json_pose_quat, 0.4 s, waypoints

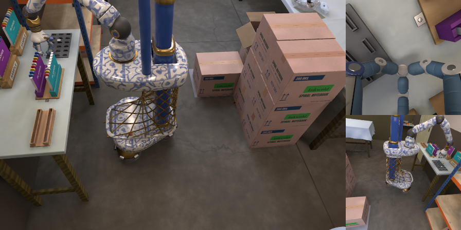R 530 -135 809, -1 21 -98, 87 49 10, 17, tips 0 -17 133, 14 8 132, -14 8 132. Base. Camera -14 1177 1915, -12 -58 -80, -99 13 6
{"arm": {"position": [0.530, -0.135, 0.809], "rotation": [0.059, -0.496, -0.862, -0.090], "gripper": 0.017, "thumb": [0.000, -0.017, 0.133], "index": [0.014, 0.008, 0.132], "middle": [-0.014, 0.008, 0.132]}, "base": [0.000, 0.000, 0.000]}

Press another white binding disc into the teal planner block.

{"arm": {"position": [0.514, -0.126, 0.810], "rotation": [0.107, -0.488, -0.848, -0.177], "gripper": 0.002, "thumb": [0.000, -0.014, 0.131], "index": [0.010, 0.005, 0.129], "middle": [-0.011, 0.005, 0.130]}}
